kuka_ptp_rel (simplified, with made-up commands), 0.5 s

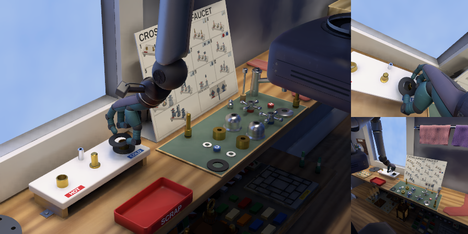R joints -26 73 0 102 17 -33 14, 507 207 92, 1 17 -98, 100 -4 0, 30, tips 17 17 108, 16 77 108, 6 45 63, -10 43 56, -22 42 51. Torso joints 869. Base. Camera -370 872 734, 64 -61 -47, -69 -73 1

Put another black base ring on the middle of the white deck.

PTP_REL {A1 -17.66, A2 1.49, A3 -8.46, A4 -8.86, A5 40.40, A6 9.31, A7 -10.44}
GRIP(14.7)
